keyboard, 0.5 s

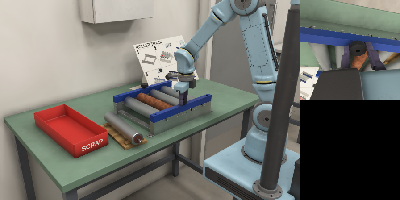R 150 481 1182, 1 100 1, -49 1 -87, 34. Base. Camera 589, 0 38 93, 100 1 0

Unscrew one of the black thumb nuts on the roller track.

> a12 w2 q39 l1 x34
